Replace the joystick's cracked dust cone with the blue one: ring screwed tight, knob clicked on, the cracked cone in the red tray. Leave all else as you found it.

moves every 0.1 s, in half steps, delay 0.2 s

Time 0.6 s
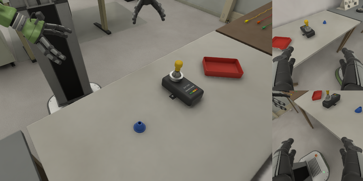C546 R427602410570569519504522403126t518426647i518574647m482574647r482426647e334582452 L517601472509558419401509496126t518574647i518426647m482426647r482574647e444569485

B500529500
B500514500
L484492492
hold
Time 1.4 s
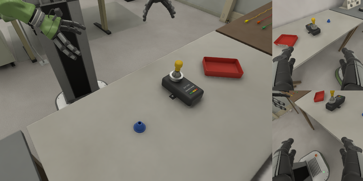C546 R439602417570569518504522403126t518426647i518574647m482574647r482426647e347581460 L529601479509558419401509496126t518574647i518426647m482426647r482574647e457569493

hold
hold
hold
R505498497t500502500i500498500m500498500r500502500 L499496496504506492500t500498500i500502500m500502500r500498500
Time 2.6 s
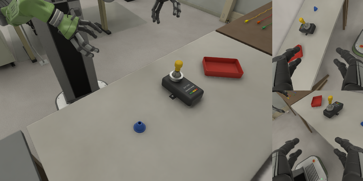C546 R463601412571569513501517401093t518443647i518552647m482552647r482448647e359584445 L540600471505573432435554553093t518557647i518447647m482447647r482553647e465576493

R599492477494506495500t500508500i500489500m500489500r500511500 L538490463532584441500t500492500i500511500m500511500r500489500e541482488
R596492476492506496500t500509500i500488500m500488500r500512500 L537490462529586445500t500491500i500505500m500505500r500495500e540476484
R594492477492506496500t500509500i500488500m500488500r500512500 L535488463528588450500t500491500i500505500m500505500r500495500e540476481
R594490477494506495500t500509500i500494500m500494500r500506500 L537486462528590453500t500491500i500504500m500504500r500496500e543470477
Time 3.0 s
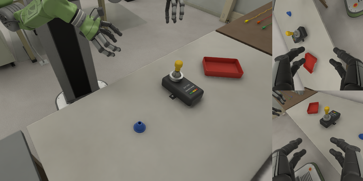C546 R485600407573568507498513401070t518453647i518539647m482539647r482461647e375584435 L548599463503586448506551586072t518547647i518459647m482459647r482541647e475574491

R594492477494504495500t500509500i500495500m500495500r500505500 L537490462529592458500t500503500i500502500m500502500r500498500e543470474
R594492477492504496500t500512500i500496500m500496500r500504500 L535490463529596462500t500492499i500517497m500517497r500483497
R594492477492506496500t500504500i500492499m500492499r500508499e583498475 L535490463527598466500t500497500i500501500m500501500r500499500e544464466
R596492476492506496500t500515496i500475492m500475492r500525492e584494477 L537488462526598471500e543452464
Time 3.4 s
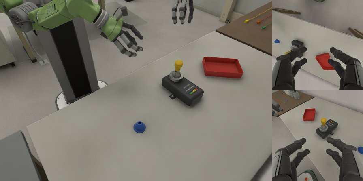C546 R504598403575566503496509400053t518463647i518532647m482532647r482468647e388582431 L556598456502593464567526570065t518543647i518462647m482462647r482538647e482568487

R593492476495504496500t500503500i500500499m500500499r500500499e579476480 L534488461525600477500t500499500e545458460
R591490477495504496500i500506501m500506501r500494501e575464481 L534486461526600481500e549462458
R585492479492506496500 L532490465524596485500
R573492482 L528492470520584491500e538476461
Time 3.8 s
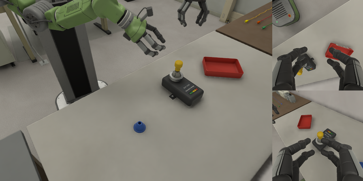C546 R525597397576565497493505400030t518473646i518520644m482520644r482480644e406578425 L564596448500599483600501505058t518538647i518464647m482464647r482536647e493560479

R557494487495504496500 L523492477515568494500e527472469
R537494491 L513492484512546496500e517478478
R518496494 L503494490508528497500
R505496497 L500496497503514498500
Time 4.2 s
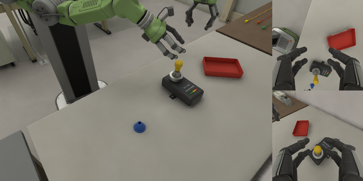C546 R542596393577563492490501401042t518471647i518529646m482529646r482472646e420569422 L571595442499600499585500447058t518537647i518463647m482463647r482537647e502552470

R499500498
R497498500499500498500
hold
hold
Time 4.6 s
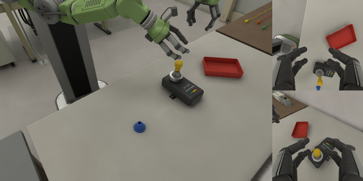C546 R543595393577563492489500401042t518471647i518529646m482529646r482471646e421568422 L572594442500600501581500442058t518537647i518463647m482463647r482537647e502552469

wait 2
L496496501
R496496501 L494496502
L494496502
hold
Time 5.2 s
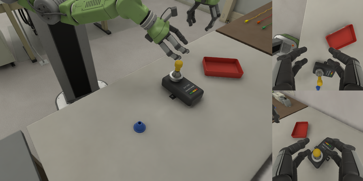C546 R543596393578563492489500401042t518471647i518529646m482529646r482471646e421569422 L572594442500600500581500442058t518537647i518463647m482463647r482537647e502552469

R497498502
hold
R497500502
R496508501500500497500
R497518502498500494500
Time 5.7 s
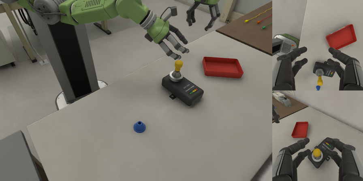C546 R543595393578563492489500401042t518471647i518529646m482529646r482471646e421569422 L571594442500600500581500442058t518537647i518463647m482463647r482537647e502552469

R497536502497500490500
R496552505500500486500
R496556505499500481500
R498550504498498480500
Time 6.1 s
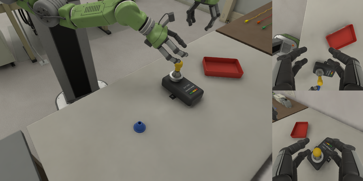C546 R543602393581558491489500401042t518471647i518529646m482529646r482471646e419572423 L571594442500600500581500442058t518537647i518463647m482463647r482537647e502552469

R498540504498498480500
R497528502499500481500
R496518501500500486500
R496510501497500490500
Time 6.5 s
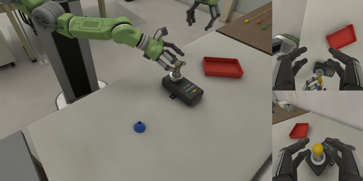C546 R543611394588546492490500400042t518471647i518529646m482529646r482471646e415578424 L571594442500600500581500442058t518537647i518463647m482463647r482537647e502552469

R497504502
hold
hold
hold
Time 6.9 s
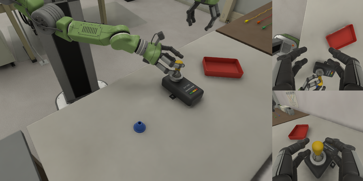C546 R543614394591541491490500400042t518471647i518529646m482529646r482471646e413581424 L571594442500600500581500442058t518537647i518463647m482463647r482537647e502552469

hold
Rt500505500i500496501m500496501r500504501
hold
Rt500505500i500495500m500495500r500505500
Rt500505500i500494500m500494500r500506500
Rt500505500i500494500m500494500r500506500
Rt500505500i500495500m500495500r500505500
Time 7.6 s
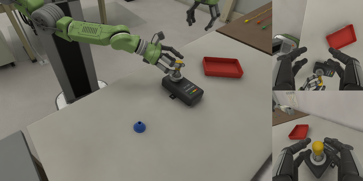C546 R543614394591541491490500400033t518476647i518525647m482525647r482475647e413581424 L571594442500600500581500442058t518537647i518463647m482463647r482537647e502552469

Rt500505500i500494500m500494500r500506500
Rt500505500i500494500m500494500r500506500
Rt500505500i500494500m500494500r500506500
Rt500505500i500494500m500500499r500501500
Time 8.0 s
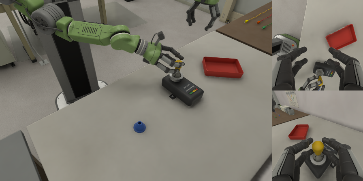C546 R543614394591541491490500400019t518483647i518518647m482518647r482482647e413581424 L571594442500600500581500442058t518537647i518463647m482463647r482537647e502552469

Rt500505500i500494500m500500499
Rt500506500i500493499
Rt500506500i500492499r500501499
Rt500507499i500492499
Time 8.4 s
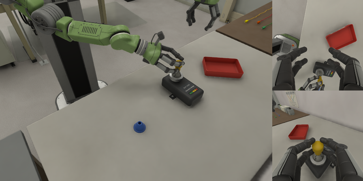C546 R543614394591541491490500400009t518488648i518513648m482519647r482483647e413581424 L571594442500600500581500442058t518537647i518463647m482463647r482537647e502552469

Rt500507499i500491499
Rt500510495i500486493m500488496r500512496
Rt500523487i500467480m500469485r500531484
Rt500533477i500455464m500455471r500544470
R496496501i500457466m500457471 L493500497
R496494501t499530478i500456463m500454467r500546467 L487502489500504500500
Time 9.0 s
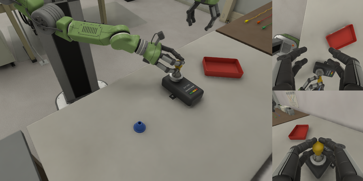C546 R543614394591541491490500400000t519494646i518508647m482516646r482485646e413581424 L571594442500600500581500442058t518537647i518463647m482463647r482537647e502552469

R495488503m500455468 L481506477500510500500
R495480503 L473510463500516500500
R497468502 L465518447500520500500
R497456502 L456522435499524498500
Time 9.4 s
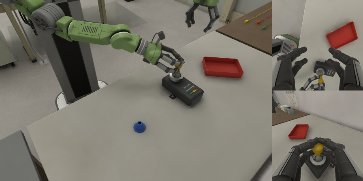C546 R543613394590542491490500400000t520498644i518508646m482514645r482486645e413581424 L570595439500600501579500439058t518537647i518463647m482463647r482537647e501553468

R491442501 L450524430497528500500
R485452496500502497500 L452524429498528501500
R468464486502508499500t499522485i500461472m500462476r500540475 L455528426500528500500
R443476472501512502500t499518488i500466477m500467481r500535480 L457530425500528500500
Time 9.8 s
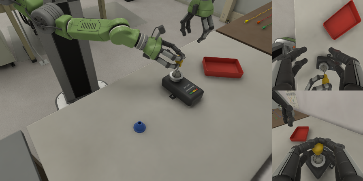C546 R542607394591541491490500400000t520498644i518507646m482514645r482486646e412580425 L562600425500600500567500426058t518537647i518463647m482463647r482537647e496557463

R417490463502516503500t499520487i500464475m500465479r500537478 L454528425500528500500
R404496458503520505500t498523484i500461471m500461475r500541473 L452524426499528498500
R395500457503522505500t498526482i500457466m500458471r500545469 L452522433497526500500
R394502455502522506500t498527480i500456464m500456469r500546467e434528515 L459520443497522500500e494504485
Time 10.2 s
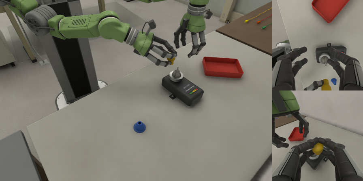C546 R528602387588543483480501402000t520498644i518507646m482514645r482485646e399585427 L551608407500600501547501412058t518537647i518463647m482463647r482537647e492561454

R397504455502522506500e466516507 L472516456500518500500e495508476
R399502454503524505500e441514517 L482510471500512500500
R398502453502524503500e440510518 L491504484
R396504454502522506500e443508521
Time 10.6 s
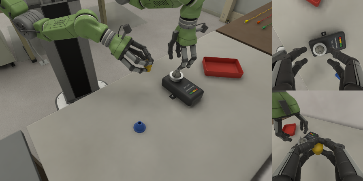C546 R509602378583547471467502406000t520498644i518507646m482514645r482486646e388589429 L544612396500600501534501406058t518537647i518463647m482463647r482537647e490562450

R396504454502522506500e451506520 L496498501
R397504455502522506500e453504521
R399502454502522506500e461502521
R398502453502522506500e463502521
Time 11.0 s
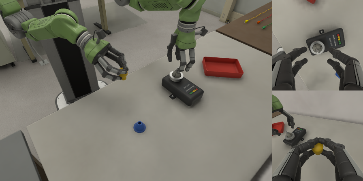C546 R484604367575551458450502414000t520498644i518507646m482514645r482486646e373591435 L543613394500600500532500405058t518537647i518463647m482463647r482537647e490563449

R398504453502524506500
R398504453503524505500
R399504454503522505500
R400504456502522506500 L498496501500502500500
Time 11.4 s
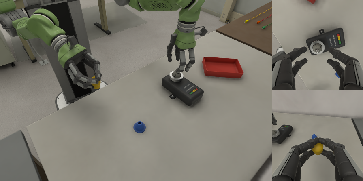C546 R464604357566555449438502422000t520498644i518507646m482514645r482486646e367591439 L543613394500600500532500405058t518537647i518463647m482463647r482537647e490563449

R416502461502518506500
R441502473501514504500
R464502484t499525482i500458467m500459472r500543470
R484500494501504502500t499522485i500462472m500462476r500540474
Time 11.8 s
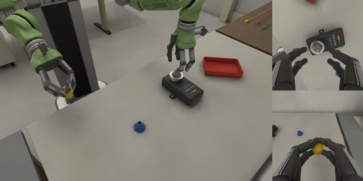C546 R444605348556558441427501432000t520498644i518507646m482514645r482486646e363590443 L543613394500600500531500405058t518537647i518463647m482463647r482537647e490562449

Rt499518489i500466478m500467482r500535480
hold
Rm500467481
hold
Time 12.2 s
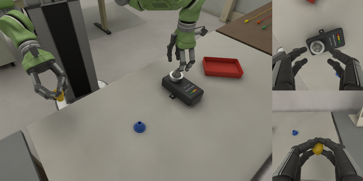C546 R439606346553559439424501435000t520498644i518507646m482514645r482486646e363590444 L543613394500600500531500405058t518537647i518463647m482463647r482537647e490562449

hold
hold
hold
R500500500 L500500503
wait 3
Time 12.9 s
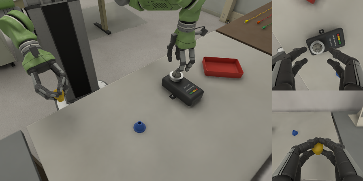C546 R440606346553559439424501435000t520498644i518507646m482514646r482486646e363590444 L543613394500600500531500405058t518537647i518463647m482463647r482537647e490563449

L498510501
L500524503
L502540503500502500500
R500498503 L502552503499504498500
L500552503499504498500
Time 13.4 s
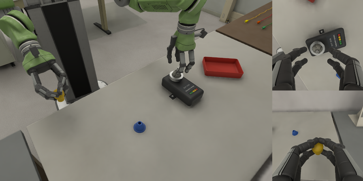C546 R439606346553559439424501435000t520498644i518507646m482514646r482485646e363590444 L543616394500600500531500405058t518537647i518463647m482463647r482537647e490564449

L500542503
L498526501500502500500
L498514501
hold
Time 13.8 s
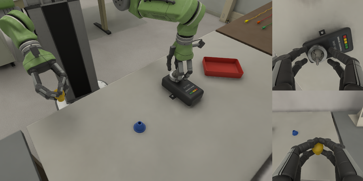C546 R440606346553559439424501435000t520498644i518507646m482514646r482485646e363590444 L544627394500600500529500404058t518537647i518463647m482463647r482537647e490569449

L498498501
hold
hold
hold
Lt500494500i500506500m500506500r500494500
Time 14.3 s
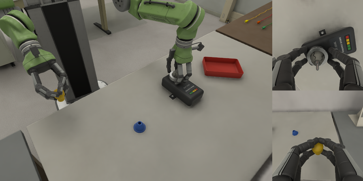C546 R440606346553559439424501435000t520498644i518507646m482514646r482485646e363590444 L544628394500600500528500404058t518537647i518463647m482463647r482537647e490569449

Lt500489500i500511500m500511500r500489500
Lt500497499i500505499m500505499r500495499
Lt500485496i500522494m500522494r500478494
Lt500474490i500537483m500539483r500461483
Lt500465484i500548473m500550472r500450472
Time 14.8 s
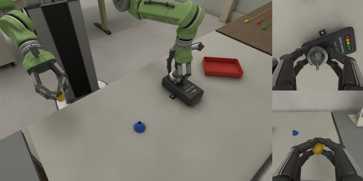C546 R440606346553559439424501435000t520498644i518507646m482514646r482485646e363590444 L544628394500600500528500404044t518530646i518470647m482468647r482531647e490569449

L498496501499472498500i500546474m500549473r500451473
L498496501500426500500t499468485i500546475m500548474
L498496501500392500500r500452474
L498496501500380500500t499469486
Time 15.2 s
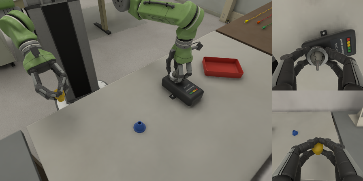C546 R440606346553559439424501435000t520498644i518507646m482514646r482485646e363590444 L544629394500600500543500410036t519526645i518474645m482471646r482528646e490569450

L498496501500378500500
L500496500500378500500
L500496500500378500500
L500496500499380498500e502490499
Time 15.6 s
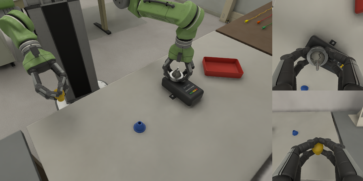C546 R440606346553559439424501435000t520498644i518507646m482514646r482485646e363590444 L544629394500600500597500476036t519526645i518473645m482471646r482528646e490566450

L502496499499380498500
L502496499500380500500
R498500501 L503496500500380500500
L503496500500380500500
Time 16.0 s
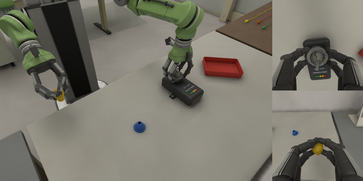C546 R439606346553559439424501435000t520498644i518507646m482514646r482485646e363590444 L543629394500600500579500561036t519526645i518473645m482471646r482528646e490563450

L503496500499380498500
L503496500499380498500
L504496502500380500500
Re502498499 L504496502498380501500e504498499
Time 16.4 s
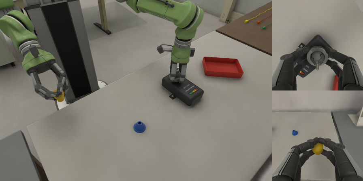C546 R439606346553559439424501435000t520498644i518507646m482514646r482485646e363590444 L543629394500600500501500600036t519526645i518473645m482471646r482528646e490559449

L504496502500380500500
Re502498499 L504496502500382500500e502504499
L503496505499380498500
L503496505499380498500e501498502
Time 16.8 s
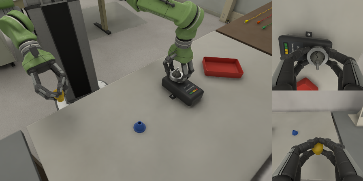C546 R439606346553559439424501435000t520498644i518507646m482514646r482485646e363590444 L543628394500600500416500554036t519526645i518474645m482472646r482528646e490558449

Re502500499 L503496505500380500500e503502498
L502496503500380500500
Re502498499 L501496504500380500500e502500499
L501496504500380500500
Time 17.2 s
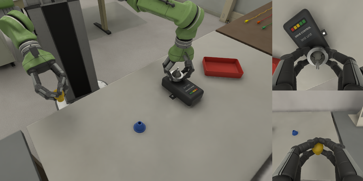C546 R439606345553559439424501435000t520498644i518507646m482514646r482485646e363590444 L544628394500600500402500479036t519526645i518474645m482472646r482528646e490558449

L501496504500380500500
L501496504500382500500
L501496504500408500500i501545475m501548474r501453474
L500496503500454500500
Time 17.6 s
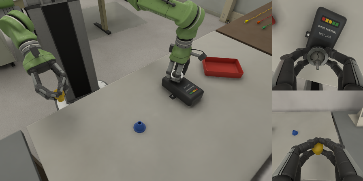C546 R440606346553559439424501435000t520498644i518507646m482514646r482485646e363590444 L544628394500600500466500406036t519526645i518474645m482472646r482528646e490555449

hold
hold
Lt499476491i501536484m501538484r501462484
Lt500492498i500513497m500514497r500486497
